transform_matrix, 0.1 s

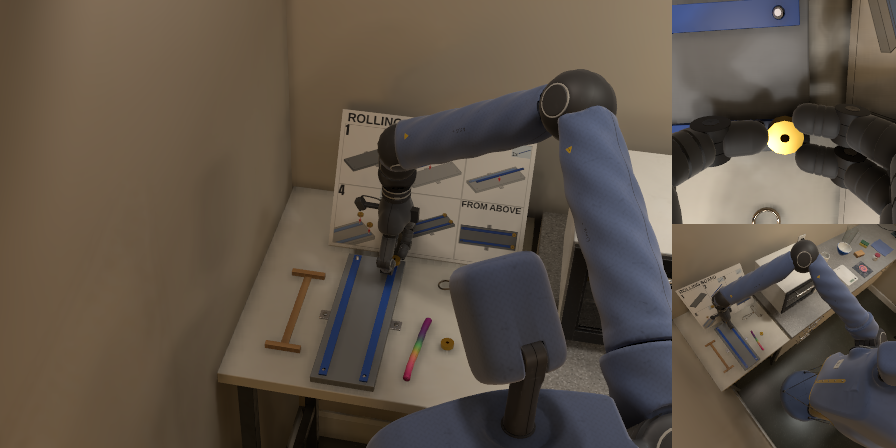R 897 9 29, 0 0 -100, 90 -43 0, 17, tips 0 -22 158, 15 15 160, -15 19 160. Base. Camera -790 327 1527, 77 -9 -63, -12 -99 0
matrix: 0.432 0.902 0.001 0.897 0.902 -0.432 0.002 0.009 0.002 0.000 -1.000 0.029; gripper: 0.017; thumb: 0.000 -0.022 0.158; index: 0.015 0.015 0.160; middle: -0.015 0.019 0.160
base: 0.000 0.000 0.000

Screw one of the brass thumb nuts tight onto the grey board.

matrix: 0.434 0.901 0.001 0.897 0.901 -0.434 0.002 0.008 0.002 0.000 -1.000 0.029; gripper: 0.000; thumb: 0.000 -0.015 0.155; index: 0.015 0.010 0.157; middle: -0.015 0.014 0.157
